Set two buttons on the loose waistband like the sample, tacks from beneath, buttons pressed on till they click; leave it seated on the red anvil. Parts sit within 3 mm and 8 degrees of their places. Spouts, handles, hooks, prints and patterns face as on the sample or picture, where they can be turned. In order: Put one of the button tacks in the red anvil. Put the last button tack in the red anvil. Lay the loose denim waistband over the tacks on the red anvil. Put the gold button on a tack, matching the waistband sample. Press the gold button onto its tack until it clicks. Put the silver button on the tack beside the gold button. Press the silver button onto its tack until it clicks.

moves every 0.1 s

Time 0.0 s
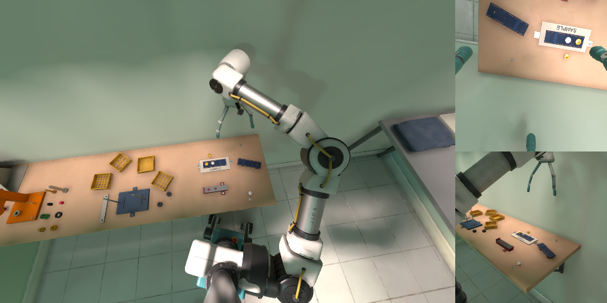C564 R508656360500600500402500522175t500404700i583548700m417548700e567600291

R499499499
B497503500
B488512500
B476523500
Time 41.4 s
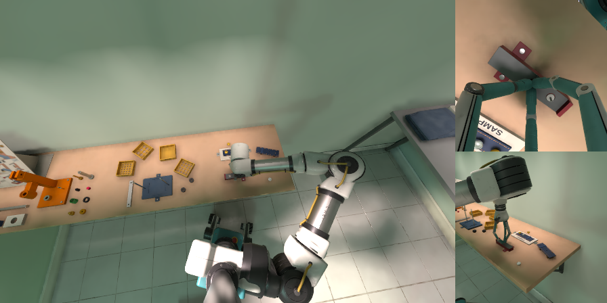C564 R515729320500600500404500470000t500496699i505504699m494504699e597627292

hold
R499499500t500504499
Re501498499
hold
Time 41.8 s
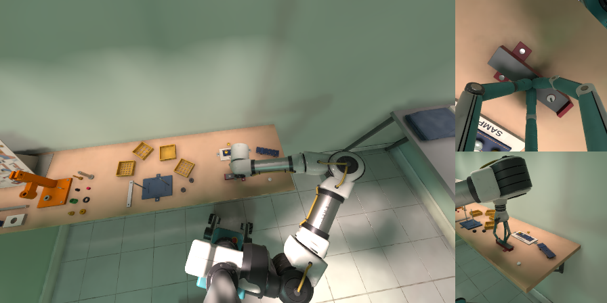C564 R515729320500600500404500470000t500496699i505504699m494504699e597627291

hold
hold
Rt500503499i493498498m506498498
Rt500501499i498499499m502499499
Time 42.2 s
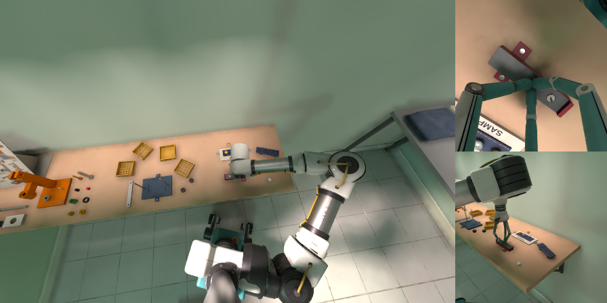C564 R515728319500600500405500470000t500496700i505504700m494504699e597626291

Rt500499500i501500500m499500500
Rt500499500i501500500m499501500
Rt500498500i502501500m499501500
Rt500497500i502501500m498501500
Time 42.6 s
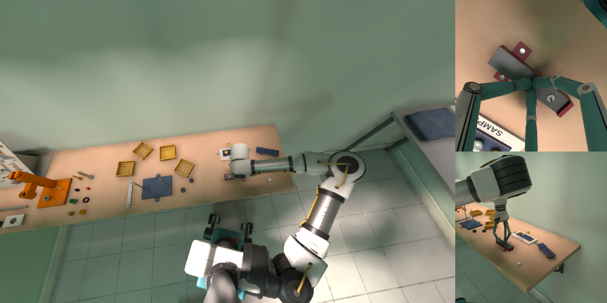C564 R515728319500600500405500470004t500494699i507505700m492505700e597626291

Rt500493500i505503500m495503500
Rt500493500
Rt500495500
Rm499500500
hold
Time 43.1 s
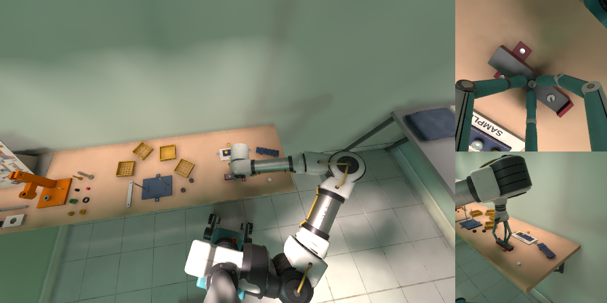C564 R515728319500600500405500470016t500486700i512507700m487507700e597626291

hold
R499492499
R501485500500498500500t500497500i502501500m498501500
R509477507500493500500t500492500i507504500m493504500
R521475515500487500500t500487500i512506500m489507500
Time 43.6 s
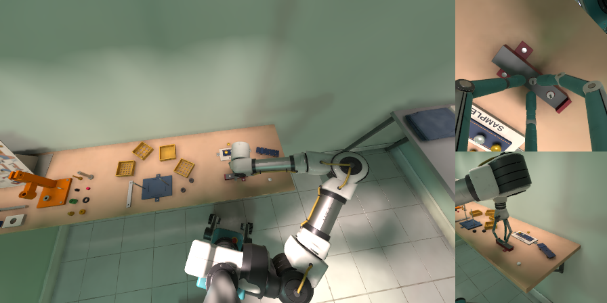C564 R516724320500600500405500468022t500482700i514509700m485508700e598624290

R535481525500479500500t500484500i515508500m486508500
R545489531500474500500t500483500i515508500m485509500e527505482
R551496535500471500500t500483500i515509500m485509500e524509484
R552499537500470499500
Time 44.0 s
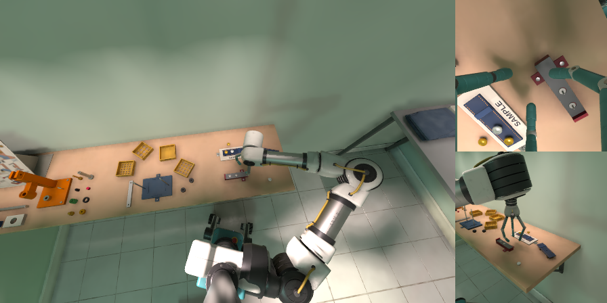C564 R531720331499600500419499442065t500460700i533519700m467519700e607625284

R552499538500470499500
R552499538501470499500
R553499538501470500500
R552500536501470500500e512511492
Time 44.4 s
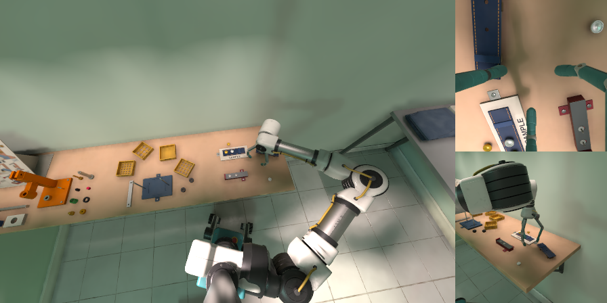C564 R550720345499600499445499416076t500455700i538522700m462522700e613631280

R547505533501472499500
R539510527501475499500
R524515517501481499500
R511516509501487499500
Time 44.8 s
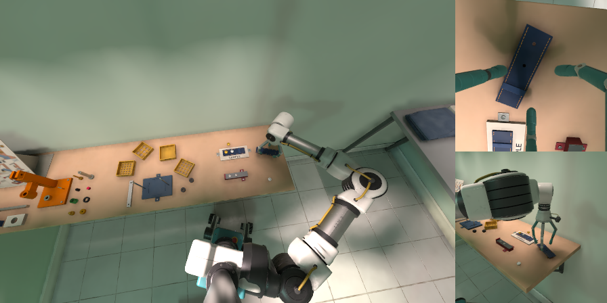C564 R565723355499600499473499404076t500455700i538522700m462522700e615635279

R502511502501493499500
hold
R498500499500499500500
hold
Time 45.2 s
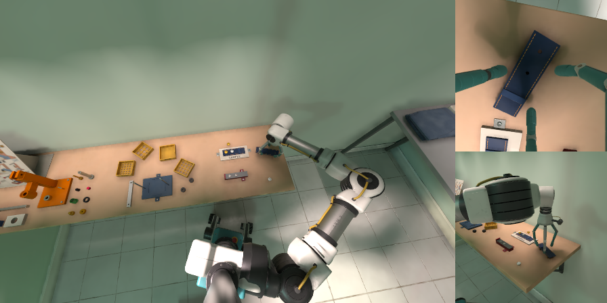C564 R565727356500600500480500402076t500455700i538522700m462522700e615637280

hold
R499506500
R499513500
R499519500e499509503
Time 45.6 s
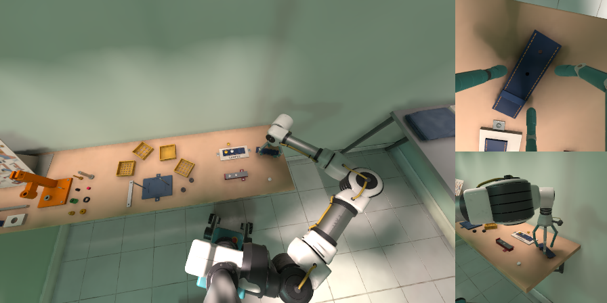C564 R565729356500600500480500402076t500455700i538522700m462522700e615638281

R499518500e499509503
R499512499e500506501
hold
hold
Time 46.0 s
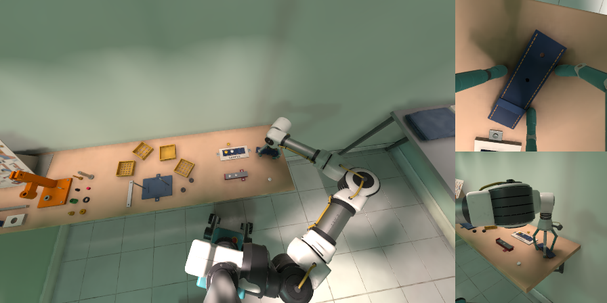C564 R565734356500600500480500402076t500455700i538522700m462522700e615640281

R499499499
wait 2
R499499500
R500499501t500503500i497498500m502498500
Rt500508500i495497500m504497500
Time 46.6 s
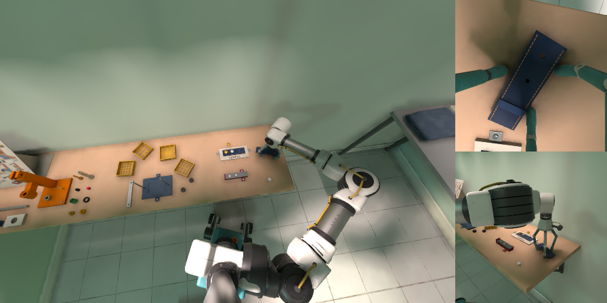C564 R566734356500600500480500402074t500457700i537521700m463522700e615640281

R499498501t500505500m504497500
Rt500505500i495497500m505498500
Rt500504500i495497500m505498500
Rt500502499i498499499m502499499
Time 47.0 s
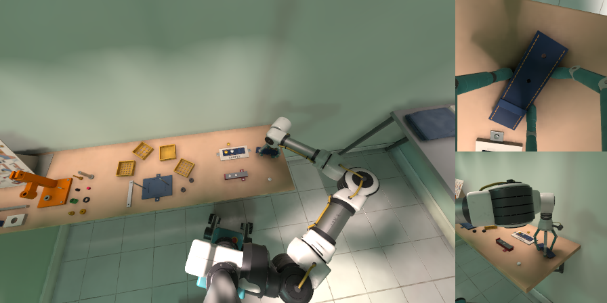C564 R566734357500600500480500402059t500464700i531518700m468519700e614640281

Rt500502499i498499499m502498499
Rt500502500i498499500m502499500
Rm502499500
R499496499i498499500
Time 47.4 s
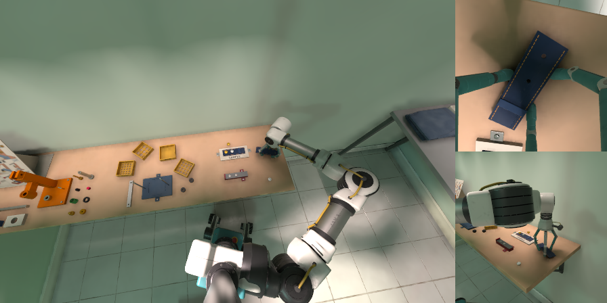C564 R566734357500600500480500402055t500466699i529517700m470517699e614640281

R499493499t500501500m501499500
R499488499
R499484499i499499500
R499481499
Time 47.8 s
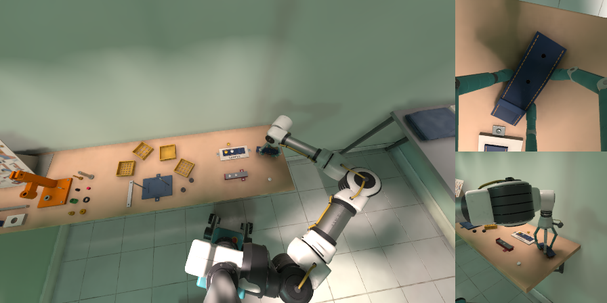C564 R566730357500600500480500402054t500466699i528517699m471517699e615639281

R499481499
R499483499
R499487499
hold
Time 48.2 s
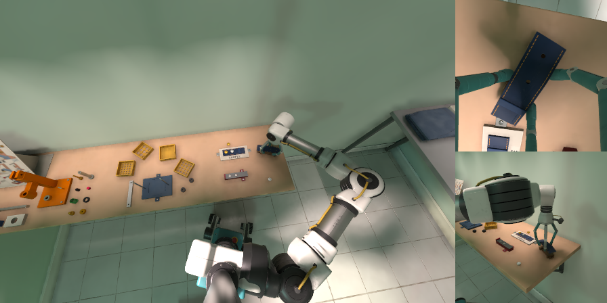C564 R566725357500600500480500402054t500466699i528516699m471517699e615636280

hold
hold
R496494498500504500500
R493491495500509500500e499492499
R487489492500517500500
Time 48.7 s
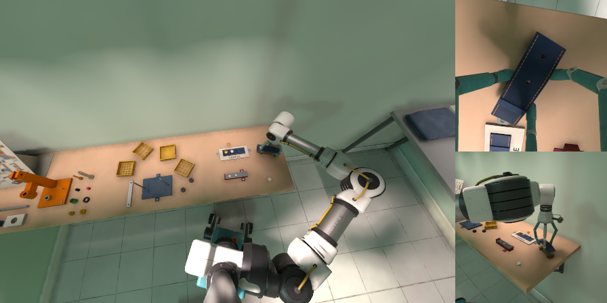C564 R565723356500600500475500403054t500466699i528516699m471517699e615635280

R483490488500525499500
R478493485500532499500
R476495483500537500500
R474497482500539500500e496491501
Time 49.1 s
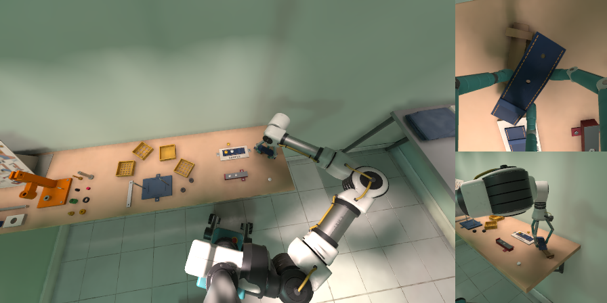C564 R558721351500600500443500418054t500466699i528516699m471517699e614632280

R474498482500540500500
R473498482499541500500
R473498481500541501500
R474499482500541500500e495492502
